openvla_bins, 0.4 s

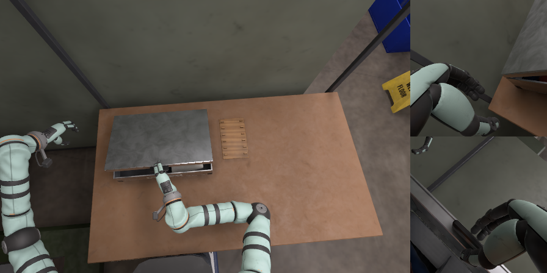R -171 121 887, -28 -45 85, -23 -83 -51, 24, tips 13 21 105, 18 58 105, 4 58 105. L -495 -1 868, 5 22 97, -42 89 -18, 38, tips 13 -14 104, 18 -65 105, 3 -64 105. Base. Camera 1891, 0 -35 -94

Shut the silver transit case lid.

128 128 129 129 128 128 76 128 128 128 128 128 128 128 128 128 128 128 128 128 128 128 120 128 128 128 128 128 128 128 128 128 128 128 128
